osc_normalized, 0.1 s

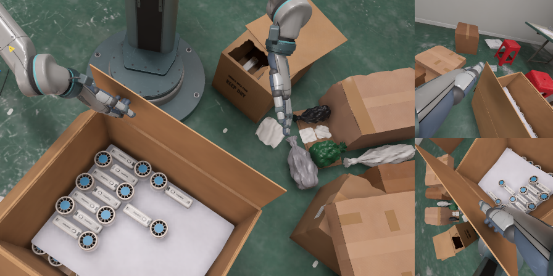R 448 32 731, -77 54 -33, 52 25 -82, 0, tips 64 96 80, 23 87 109, 5 92 116, -14 87 111, -33 77 96. L 488 334 812, 48 -57 -67, -53 -80 30, 26, tips 56 -104 74, 27 -140 93, 4 -149 97, -17 -141 93, -40 -121 81. Camera 893 175 1551, -39 9 -92, -13 98 14

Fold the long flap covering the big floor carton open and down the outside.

[-0.114, 0.048, -0.079, 0.034, 0.034, 0.013, 1.00, 0.000, 0.000, 0.000, 0.000, 0.007, 0.007, 0.000, 0.000, 0.000, 0.000, 0.000, 0.000, 0.000, 0.000, 0.000, 0.014, 0.005, 0.006, -0.070, -0.023, 0.067, 0.44, 0.000, 0.000, 0.000, 0.000, 0.000, 0.000, 0.000, 0.000, 0.000, 0.000, 0.000, 0.000, 0.000, 0.000, 0.000]
